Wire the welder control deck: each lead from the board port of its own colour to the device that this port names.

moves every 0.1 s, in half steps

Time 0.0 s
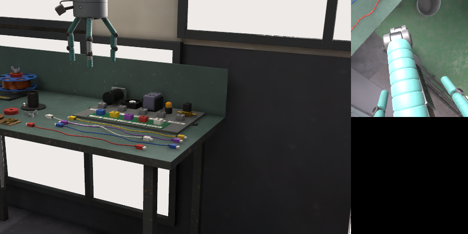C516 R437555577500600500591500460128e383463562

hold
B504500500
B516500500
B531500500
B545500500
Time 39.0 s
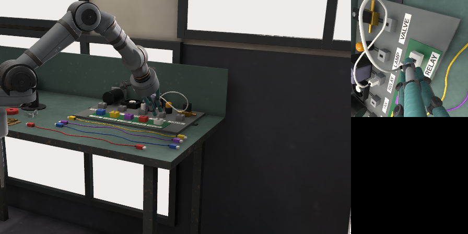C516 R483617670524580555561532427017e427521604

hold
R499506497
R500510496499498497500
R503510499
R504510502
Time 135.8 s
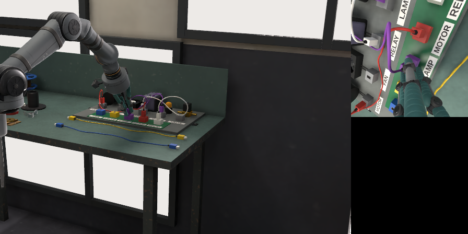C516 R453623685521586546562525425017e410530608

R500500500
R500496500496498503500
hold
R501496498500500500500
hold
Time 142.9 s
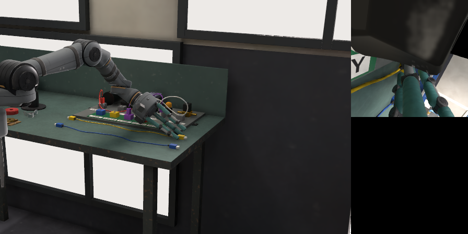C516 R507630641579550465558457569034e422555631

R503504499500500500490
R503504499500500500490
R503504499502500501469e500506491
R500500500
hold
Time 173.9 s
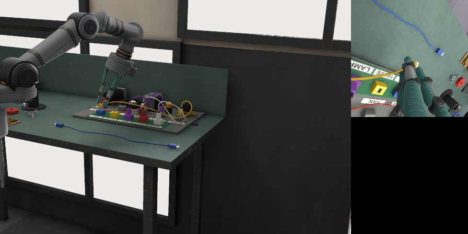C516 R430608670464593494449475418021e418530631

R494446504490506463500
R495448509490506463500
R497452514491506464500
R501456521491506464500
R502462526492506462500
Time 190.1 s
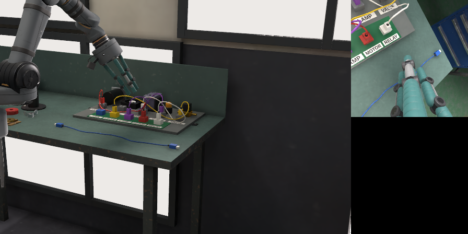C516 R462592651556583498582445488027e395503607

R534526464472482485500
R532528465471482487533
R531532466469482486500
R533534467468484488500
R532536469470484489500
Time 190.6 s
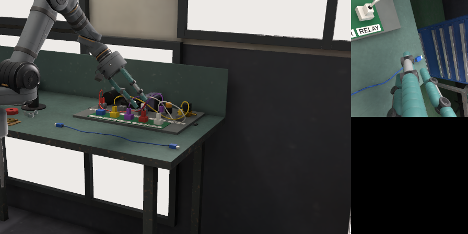C516 R471601642566574486575436519046e399507613

R531536466469486491500
R531536466467486490500
R530536468466486492500
R530536468466486492500
R531536466465488493500
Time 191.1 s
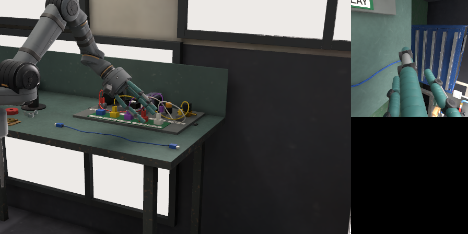C516 R479611633574562474566442548060e405516622

R531536466465488493500
R532536469467488494500
R533538465469490495500
R534538464472494497500
R531534466483496498500
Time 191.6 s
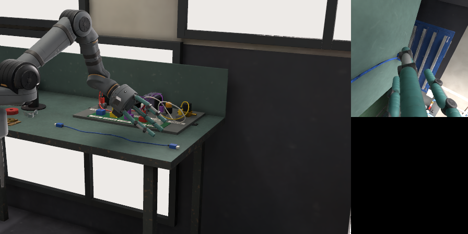C516 R488621623579551464559456568060e414529629

R523526476
R513514484
hold
hold
hold
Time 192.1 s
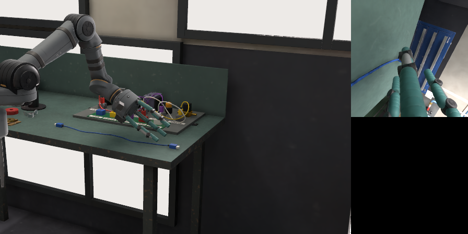C516 R490624621579550464558457569060e417533628

R513504493500500500474
R526510484
R533516479
R531520482
R525520486
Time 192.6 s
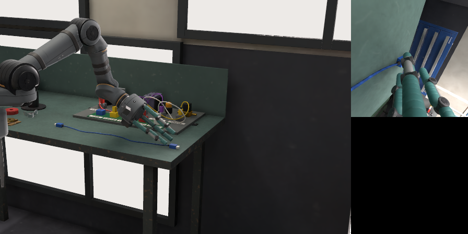C516 R497627617579550464559457569034e422536625

R519518489
R513516493
R508512497
R507508499
R505508498
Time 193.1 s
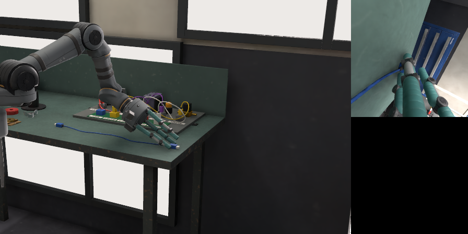C516 R500630615579550464558457569034e425540624

hold
hold
R503506499500500500490
R503506499500500500490
R504506500502500501490
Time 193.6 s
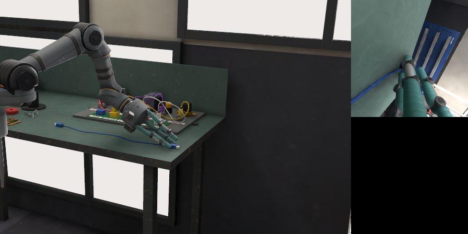C516 R500631615579550464559457569024e425540625

R506504501502500501472
hold
hold
hold
hold
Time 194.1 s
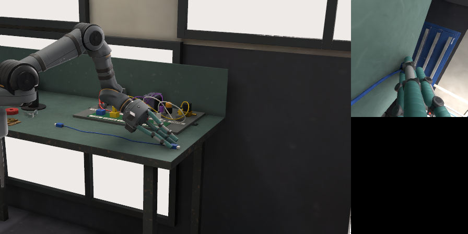C516 R500631615579550464559457568021e425540624

R500494500
R500482500
R500470500
R500464500
R500470500
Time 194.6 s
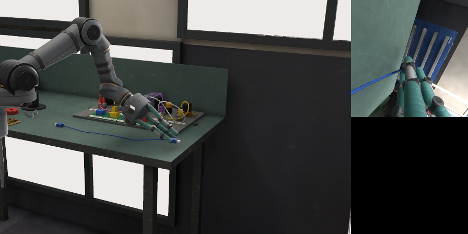C516 R500625615579550465559456568021e424535623

R500486500
hold
hold
R488488514505502498500
R476476526511506497500
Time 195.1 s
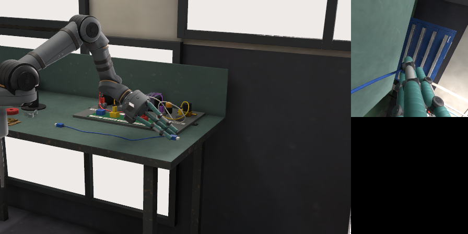C516 R499622617579551465559454566021e423533623

R467472533518512496500
R468470535528518494500
R470470536532520494500
R469470534530520493500
R467470533530520493500
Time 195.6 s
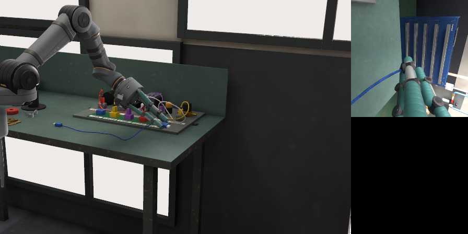C516 R491615625576554465564438545021e415525625

R468470535530520493500
R469470534530522493500
R469470534530522493500
R469470534530522495500
R469470534530522495500
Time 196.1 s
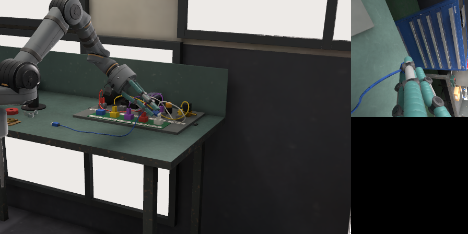C516 R482606636573560467565425508021e407519626

R469470534530522493500
R469470534529522492500
R469470534528522494500
R469472534528524494500
R468474535530524495500
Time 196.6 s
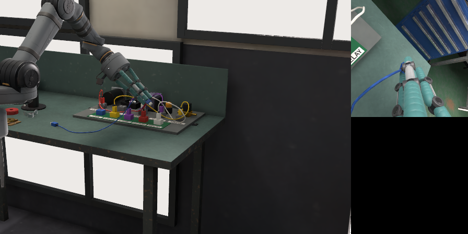C516 R473598645570564469558423473021e401515626

R467476537530524495500
R467478537528524494500
R466482536527524496500e485500508
R465486538527524496500e486504509
R466490536527526496500
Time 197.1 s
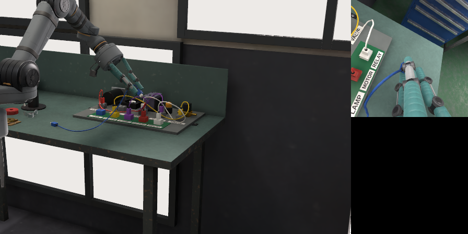C516 R465593654566569470547431444021e396514628

R465494538525526495500
R464496540525526495500
R464496540528526494500
R465498538528526494500
R465498538525526495500
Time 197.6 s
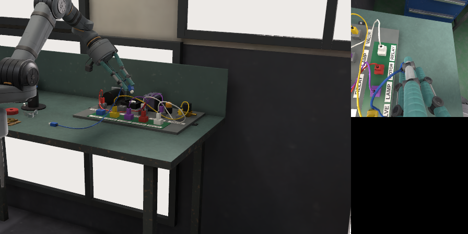C516 R455592665563573472526447420021e391515634

R464500540524526497500
R464500540526526498500
R465498538527526496500
R465498538525528495500
R462498539524528497500
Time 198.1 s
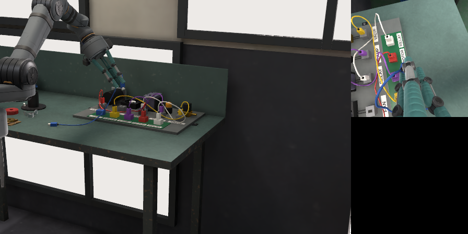C516 R444591677558577474498469405021e387517640

R464498540524528497500
R465498538524528497500
R465500538524528497500
R465500538522528496500
R463500537521528498500
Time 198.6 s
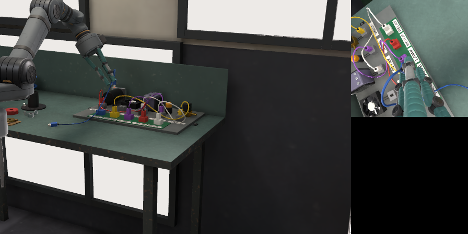C516 R435591686555580476474489404021e383521647

R462498539523530498500
R464498540523530498500
R465502538521530498500
R465508538520530497500
R466514536521530498500
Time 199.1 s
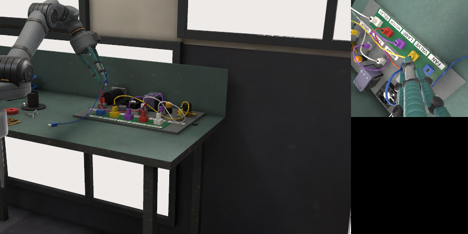C516 R424592698549584478445510417021e378526655

R470524532521530498500
R475534527521530498500
R480556521517526497500e501540516
R485572517513520500500
R493574510509510500500
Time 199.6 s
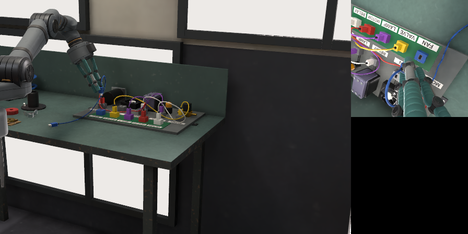C516 R419606704546586480428523435021e377535661

R497564505504504500500
R496550503
R496536503
R499526502
R499518502
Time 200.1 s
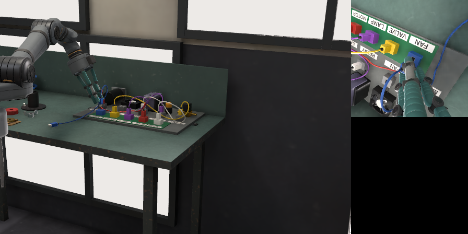C516 R418617704546586480427524436021e378541662

hold
R500502500
hold
hold
R498504499500502500500
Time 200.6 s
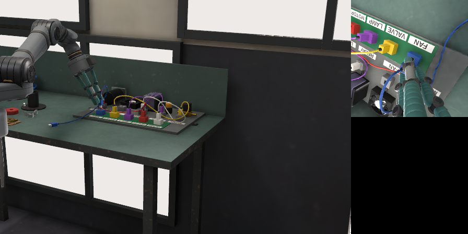C516 R418618705546586480427524436021e378542662

R498510499500506500500
R499510497
R502508496
R503508495
R503508495
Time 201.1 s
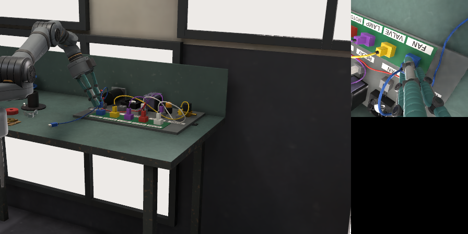C516 R418620704546586479426524437021e378543662

R502506496500496500500
R502506501500492500500
R499506502
R498506504500500500500
R497506501500510500500
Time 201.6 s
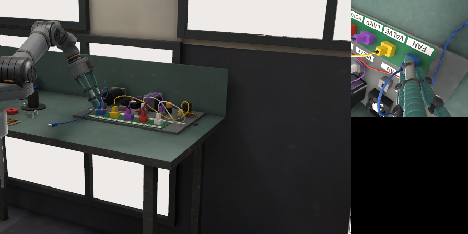C516 R418620704547586480427525436021e378543661

R499508502499516502500
R500508500499512502500
R501508498
R501510498502496501500
R500512500501492503500
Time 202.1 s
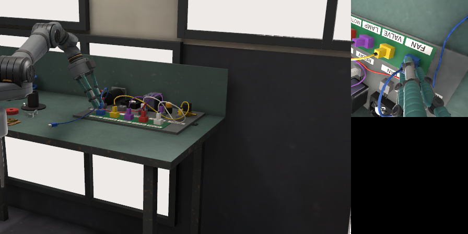C516 R418621704546586479425525439021e378545663

R500512500499494502500
hold
R500510500
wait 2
R500506500
R502500501499500502510
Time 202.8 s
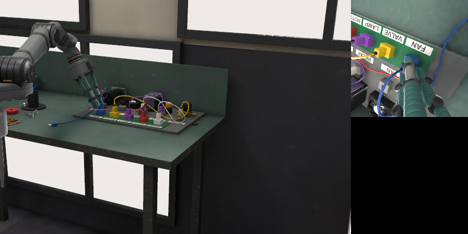C516 R418621704547586479426525438021e378544662

hold
hold
hold
R498500499502498501500
R498500499501484503500
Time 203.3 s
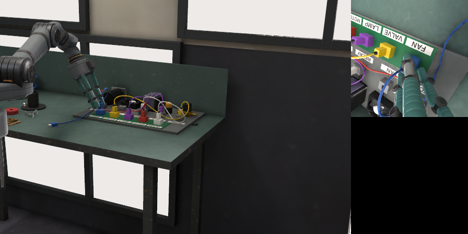C516 R418621704546586479426524437031e378544662

R499498497501470503500
R498498495501462503500
R498498495501462503505
R498500495501462503500
R500500496501462503500
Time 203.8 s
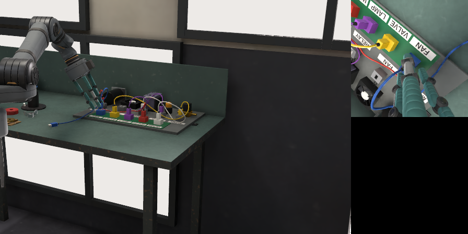C516 R418621703549587495450524417036e379537651

R501498494500462504500
R500498496500464504500
R500500496501464503500
R500500496501462503500
R503498495498462504500
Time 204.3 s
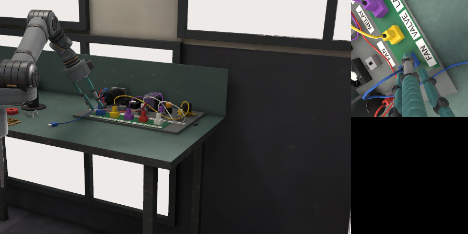C516 R418621701545588513481523405036e382530639

R503500495498462504500
R502500496498462504500
R502500496498464504500
R504498497498464504500
R504500497499462502493
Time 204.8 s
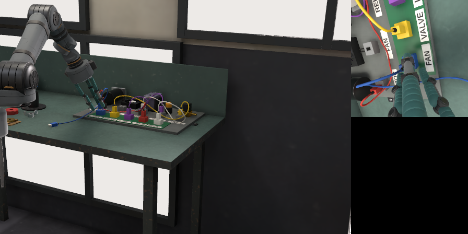C516 R419621700536590526515521403036e386525630

R504500497499462502500
R505500496498462504500
R506500496498462504500e525492481
R505500498498462504500
R504498500499462502500
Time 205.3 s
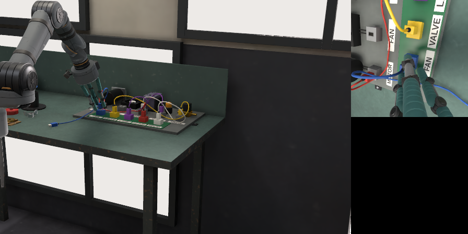C516 R420621699523591535548521415029e392522625

R503498499497466501500
R501502498497478501500
hold
hold
R500500500500500500471
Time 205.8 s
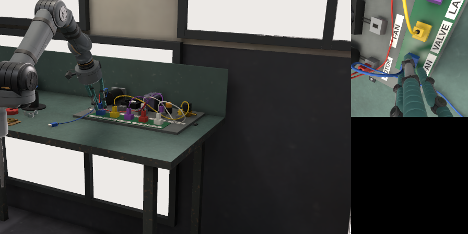C516 R420621699516591538561521424029e395521624

hold
hold
hold
hold
hold
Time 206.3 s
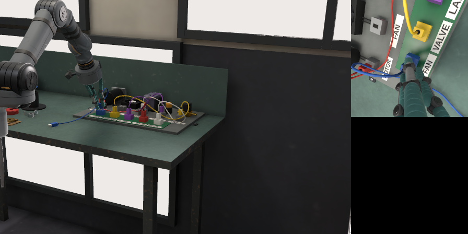C516 R420621699516591538561521424017e395521624

R500498500
R498494499
R498486499
R499476497
R498466499
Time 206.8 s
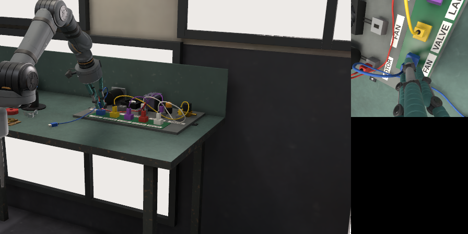C516 R420618700516591538561521424017e395520623

R499468497
R502472501
R502484501
R500494500
hold
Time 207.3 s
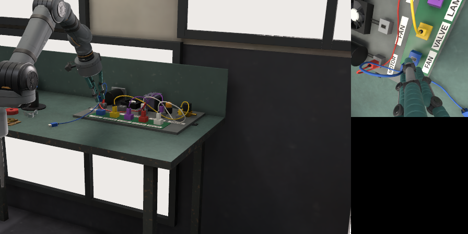C516 R420613699516591538561521424017e394517621

hold
R500484500
R500462500
R500440500
R504426505
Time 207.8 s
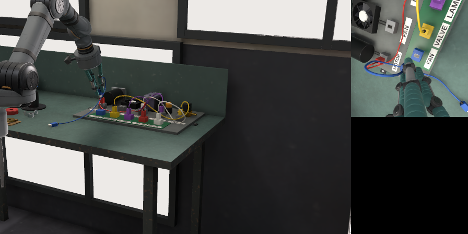C516 R420603699516591538561521424017e394514619

R519422516500502500500
R534428531499504502500
R551454549499506502500
R564484560502506501500
R566520561502506501500
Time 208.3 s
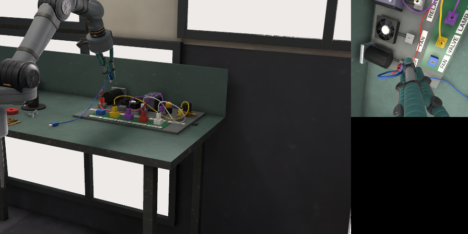C516 R432591710516592537558522421017e397516627

R559546552
R541570539503504499500e526558541
R523582521
R512576508
R505562503
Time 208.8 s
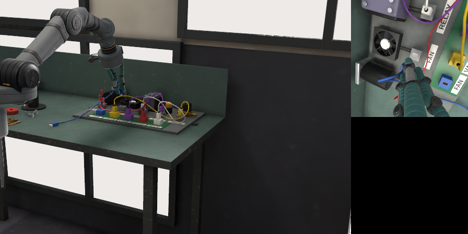C516 R440609717516591537556522420017e404529638

R501546503
R499534502
R500524500
R500518500
hold
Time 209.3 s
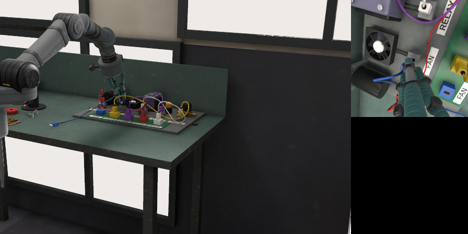C516 R441617718516591537556522420017e405533639

hold
R500500500
hold
R500502500
R501506498499498502500
R502510496499496502500
R504512497
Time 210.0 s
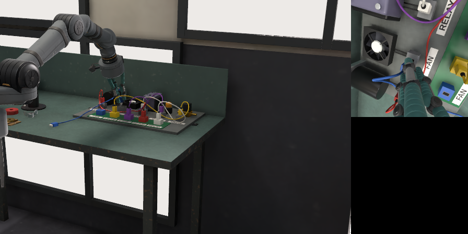C516 R441618717515592537557523421017e405534639

R504510500
R505508503
R505506503500498500500
R503506504500494500500
R499506502500492500500
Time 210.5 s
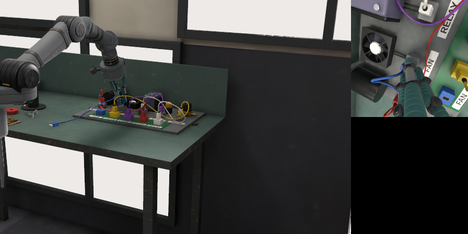C516 R442620718514592537558523422017e407535639

R498506499500494500500
R496508498500500500500
R497508496497510501500
R499508497497518501500
R500508500
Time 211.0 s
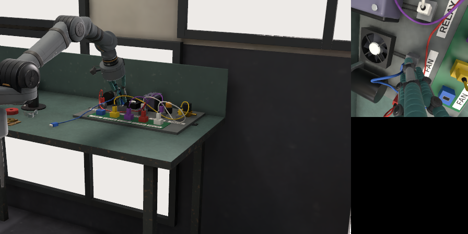C516 R441620718516592537556523420017e406535639

R502510501
R502512501499498502500
R500514500500494500500
R500514500500494500500
hold
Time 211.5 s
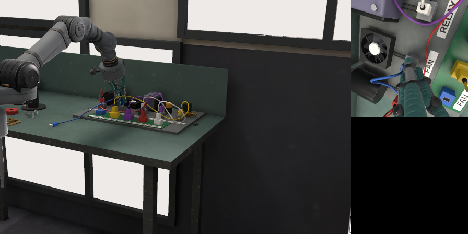C516 R442621718515591538557523421017e406535639

hold
R500518500497500501500
R502526501
R502530501497496501500
R502530501497494501500
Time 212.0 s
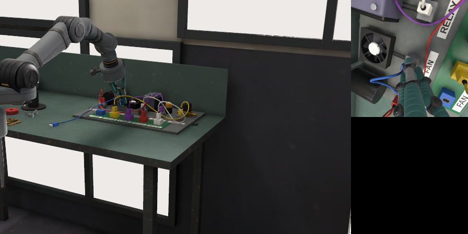C516 R442621718515591539558523422017e407536639

R502530501496502503500
R499526502496512503500
R502528501495504502500
R502528501495490502500
R502530501496496503500
